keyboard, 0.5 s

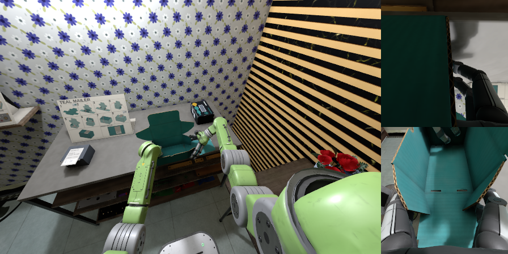R -5 695 510, -73 65 -22, -29 0 96, 126, tips 18 -76 147, 18 76 145, -18 70 148, -18 -72 148. L -231 688 474, -18 81 55, -96 -2 -27, 3, tips 19 9 143, 18 -10 144, -18 -10 144, -18 10 143. Base. Camera 1524, 0 70 72, 100 0 0

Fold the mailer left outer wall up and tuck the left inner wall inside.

R> d1 x7 index 0 -1 0 L> f1 w1 k2 j5 x3
